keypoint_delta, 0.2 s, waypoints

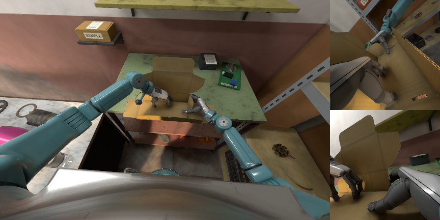R 120 521 375, -85 45 28, 17 -28 94, 77, tips 25 4 125, 21 97 125, 4 95 125. L -20 522 372, 1 100 1, -99 1 -17, 60, tips 16 -9 124, 21 -84 125, 4 -85 125. Base. Head 4 57. Camera 1339, 0 84 54, 100 0 0

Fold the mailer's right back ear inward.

R496509499499508479503498515t470479492i500499500m500500500 L499516501516499501480501494t493491499i500500500m500500502 B500500500 E499500
